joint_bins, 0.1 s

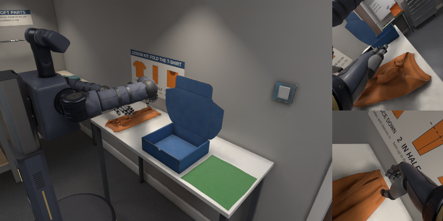R joints 95 18 -105 78 68 -46 42, 662 -2 910, 8 -3 -100, 86 50 5, 44, tips 15 18 124, 21 76 125, 4 76 125, -13 77 122, -28 79 110. L joints 60 47 -79 112 98 -35 -37, 436 19 858, 3 -34 -94, -10 93 -35, 30, tips 56 -104 75, 27 -144 97, 5 -154 102, -17 -145 98, -40 -123 85. Torso joints 645. Base. Camera -269 -1077 1549, 64 63 -44, 70 -71 1

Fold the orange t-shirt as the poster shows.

127 125 128 126 124 123 140 123 128 127 128 128 128 128 128 128 128 128 128 128 128 128 128 123 126 130 124 133 129 119 80 128 128 128 128 128 128 128 128 128 128 128 128 128 128 128 128 128 128 128
